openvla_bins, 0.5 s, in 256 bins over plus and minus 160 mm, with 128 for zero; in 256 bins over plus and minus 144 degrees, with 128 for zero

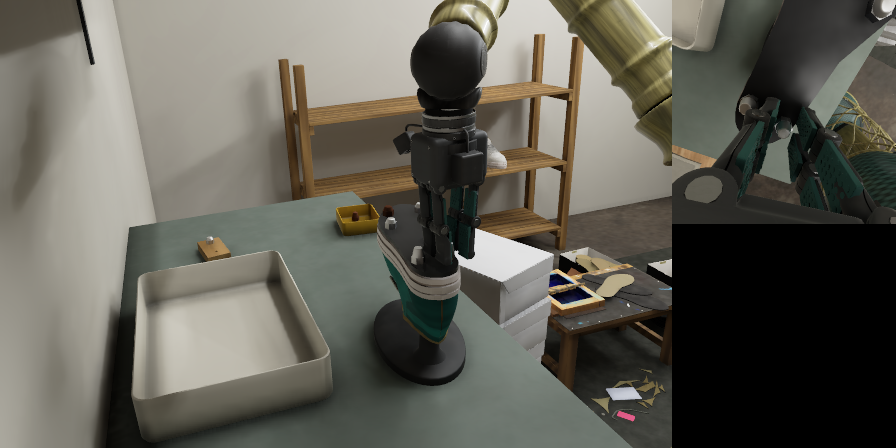R 147 25 744, 7 92 37, 91 -22 35, 22. Base. Camera 517, -7 -93 -37

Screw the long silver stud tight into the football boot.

127 115 123 127 119 124 49 128 128 128
